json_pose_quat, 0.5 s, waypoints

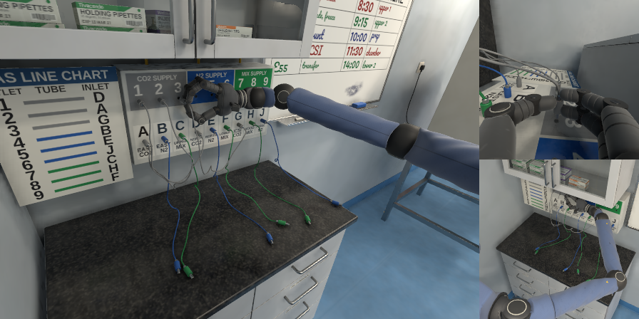R 1018 -105 430, 29 96 1, -5 1 100, 5, tips 0 -16 160, 15 10 161, -15 13 162. Base. Camera 367 320 644, 60 -64 -47, -70 -71 7
{"arm": {"position": [1.018, -0.105, 0.430], "rotation": [0.123, 0.085, 0.699, 0.700], "gripper": 0.005, "thumb": [0.000, -0.016, 0.160], "index": [0.015, 0.010, 0.161], "middle": [-0.015, 0.013, 0.162]}, "base": [0.000, 0.000, 0.000]}

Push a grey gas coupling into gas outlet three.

{"arm": {"position": [1.028, -0.103, 0.432], "rotation": [0.129, 0.089, 0.699, 0.698], "gripper": 0.000, "thumb": [0.000, 0.000, 0.150], "index": [0.015, -0.002, 0.154], "middle": [-0.015, -0.002, 0.154]}, "base": [0.000, 0.000, 0.001]}
